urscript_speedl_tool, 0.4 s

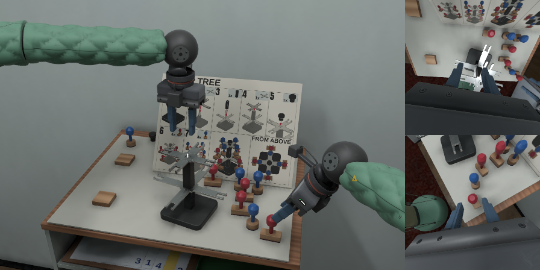R 177 625 782, -48 82 31, 54 0 84, 43. L -58 502 968, 0 100 0, 92 0 -39, 43. Camera 726, -1 48 88, 100 1 0

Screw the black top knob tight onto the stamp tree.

speedl(in_tool([-0.001, 0.000, 0.000, 0.00, 0.00, 0.00]), a=5) # right
rq_move(155) # right
speedl(in_tool([0.107, -0.210, 0.002, 0.00, 0.00, -0.17]), a=5) # left
rq_move(156) # left
